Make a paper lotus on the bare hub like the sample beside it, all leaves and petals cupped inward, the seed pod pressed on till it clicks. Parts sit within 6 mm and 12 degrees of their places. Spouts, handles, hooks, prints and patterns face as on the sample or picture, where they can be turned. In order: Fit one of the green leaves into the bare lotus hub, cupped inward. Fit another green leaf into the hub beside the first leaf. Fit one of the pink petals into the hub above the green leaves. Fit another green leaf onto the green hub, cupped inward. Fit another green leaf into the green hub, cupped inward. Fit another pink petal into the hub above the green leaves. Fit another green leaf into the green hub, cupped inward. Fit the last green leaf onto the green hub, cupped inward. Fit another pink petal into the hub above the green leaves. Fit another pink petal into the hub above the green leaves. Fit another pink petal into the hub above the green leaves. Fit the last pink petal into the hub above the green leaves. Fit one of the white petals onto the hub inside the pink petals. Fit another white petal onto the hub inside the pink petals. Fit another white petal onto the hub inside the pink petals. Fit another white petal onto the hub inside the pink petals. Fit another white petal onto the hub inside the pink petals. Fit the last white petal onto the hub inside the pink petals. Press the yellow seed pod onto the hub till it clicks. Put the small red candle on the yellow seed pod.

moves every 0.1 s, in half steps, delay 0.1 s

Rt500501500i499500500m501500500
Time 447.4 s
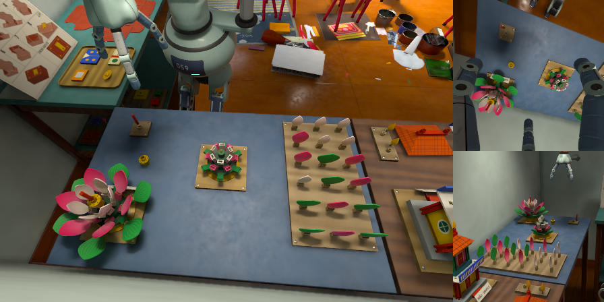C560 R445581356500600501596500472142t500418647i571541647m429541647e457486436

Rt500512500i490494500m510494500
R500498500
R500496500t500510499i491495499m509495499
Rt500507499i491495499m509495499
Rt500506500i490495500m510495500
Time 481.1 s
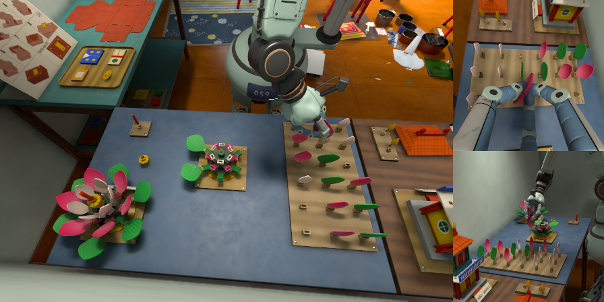C560 R551615329565574481446527420000t500490646i503504645m495504645e527493382

R392494511515534485500
R394500507513534486500m507495495
R393504509513534486500
R395508510513532486500
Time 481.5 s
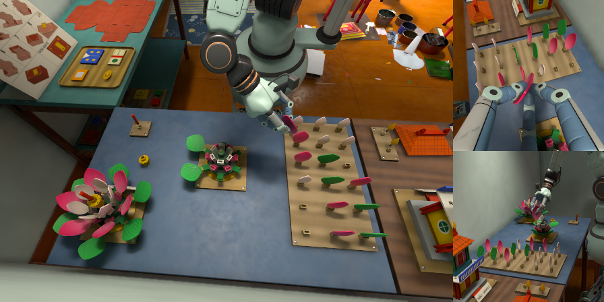C560 R531614331567569473433540437000t500490646i503504645m495504645e516495381

R391512508515532487500
R395518506515532487500
R397522505513534486500
R397526505513534486500
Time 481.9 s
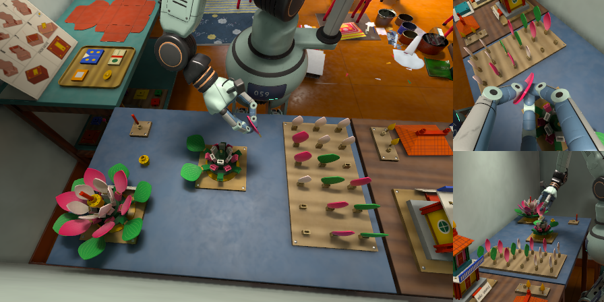C560 R505617333566564461425555463000t500491646i503504645m496504644e501501380

R400530504513532486500
R400536504515534487500
R405540502512534488500
R416544498511530490500
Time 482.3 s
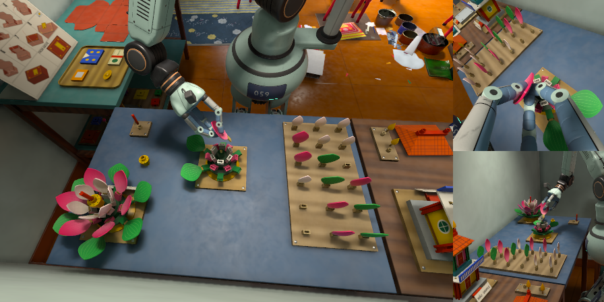C560 R484624333562562452425565487000t500491646i503504645m496504644e486510381

R425546495510524491500
R442546492507516494500
R458542490503510497500
R479532493
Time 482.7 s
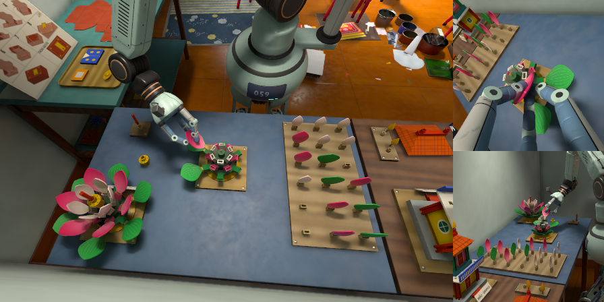C560 R472633332560561448428569499000t500491646i503504645m495504644e476521379

R495522496
R503512497
R503504499
hold
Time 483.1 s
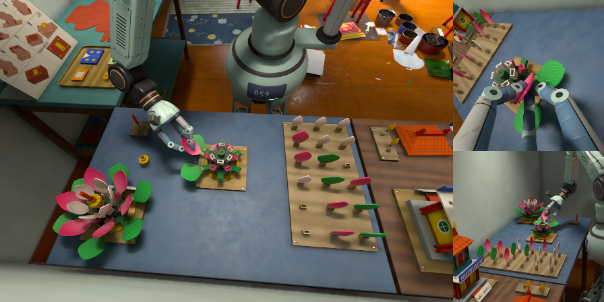C560 R470637331559561447428569500000t500490646i503504645m495504644e475523379

Rt500508496
hold
R498502499500494496500
R498504499499490493500
R500506500501492494500
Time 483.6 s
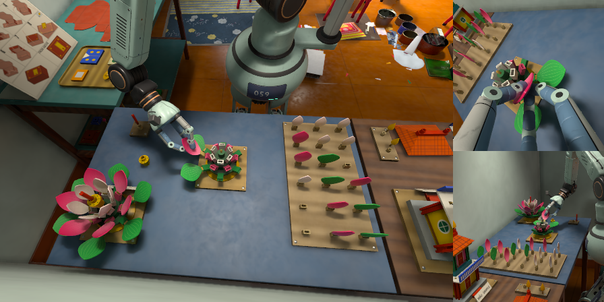C560 R470637331561560449429571498000t500490647i503504645m495504644e473525378

R503508499500494496500
R505508498
R507510499
R509512500
